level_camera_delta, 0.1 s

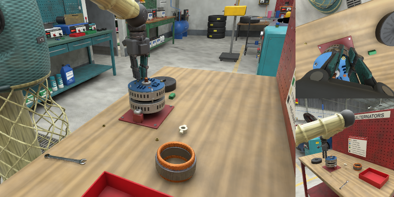R -43 273 826, 1 100 0, 86 -1 51, 17. Camera 424, -2 42 91, 100 4 0

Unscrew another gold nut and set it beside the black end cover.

R504499502500552500500
